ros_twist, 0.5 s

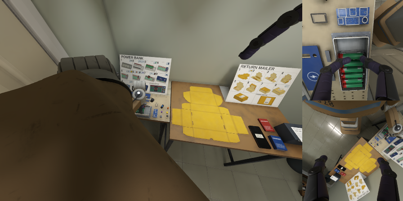R 277 55 600, 0 0 -100, 0 100 0, 126, tips 0 -74 146, 0 74 147. L 200 458 36, -1 -1 -100, -62 -78 2, 21, tips 0 26 144, 0 -12 142. Base. Head 60 52. Camera 48 64 684, 30 53 -79, 87 -50 0

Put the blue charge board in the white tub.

right_twist: {linear: {x: 0.001, y: 0.003, z: 0.000}, angular: {x: 0.00, y: 0.00, z: 0.00}}
right_gripper: {position: 0.126}
right_thumb: {thumb_x: 0.000, thumb_y: 0.000, thumb_z: 0.000}
right_index: {index_x: 0.000, index_y: 0.000, index_z: 0.000}
left_twist: {linear: {x: 0.045, y: -0.039, z: 0.046}, angular: {x: 0.01, y: -0.01, z: -0.83}}
left_gripper: {position: 0.025}
left_thumb: {thumb_x: 0.000, thumb_y: -0.005, thumb_z: 0.003}
left_index: {index_x: 0.000, index_y: 0.005, index_z: 0.005}
cmd_vel: {linear: {x: 0.000, y: 0.000}, angular: {z: 0.000}}
head: {pan: 0.00, tilt: 0.00}
